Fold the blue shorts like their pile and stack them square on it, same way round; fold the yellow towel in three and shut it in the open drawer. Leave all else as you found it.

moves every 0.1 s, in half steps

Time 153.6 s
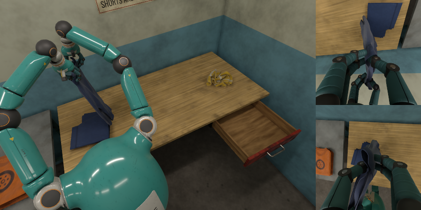C547 R368637462473594520581512557000t500499643i512516645m488517645e444625437 L379638431495593536402503479000t500503644i512489645m488491647e352614348

R433500471505502512500e469496479 L431500470494502500500
R434500470505502512500m500485495e468494478 L431500470496502501500
R435498471503502513500e466498479 L433500468494502502500
R438502474502502511500 L435500471494502502500
R441500475504502510500 L438498474496502501500
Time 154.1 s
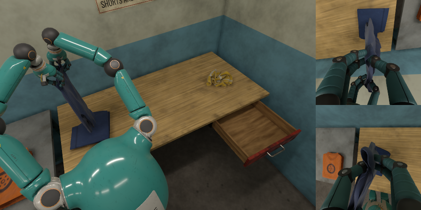C547 R350638454464590523581519556000t500499643i512516645m488517645e434625431 L360638423495595532402501481000t500503644i512489645m488491647e341615341

R442500476504500510500 L439498473496502501500
R445500476504500510500 L442500473496502501500
R448500477504502510500 L445500474494502502500
R448500477504502510500 L446500475
R450498480504502510500 L448500477496500501500
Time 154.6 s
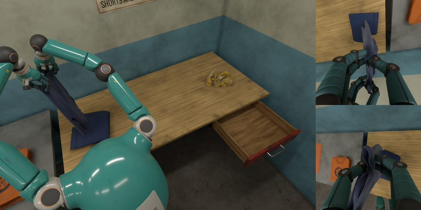C547 R336638448457587525580524555000t500499643i512516645m488516645e424626424 L346638417495596528401500483000t500503644i512489645m488491647e333618335

R452500481502502509500 L451500477496500501500
R455500481502500509500 L453498480496500501500
R459500483504500507500 L456498480496502501500e491500487
R461498486504502507500 L460500482496502501500e494498484
R466498485504502507500 L466498482e495498486
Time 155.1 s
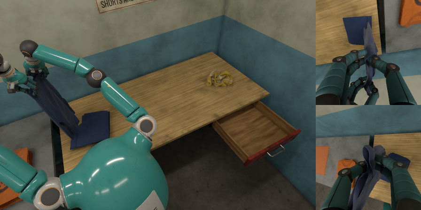C547 R324638443451583527578528555000t500499643i512516645m488516645e415628416 L333638411495597525401499485000t500503644i512489645m488491647e330619331

R479500491 L477500488
hold
hold
hold
hold
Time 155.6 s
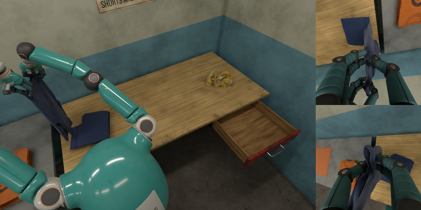C547 R320638441449581529578530555000t500499643i512516645m488516645e413629414 L329638409495597524401498485000t500503644i512489645m488491647e329619330

R500500503
hold
hold
hold
hold
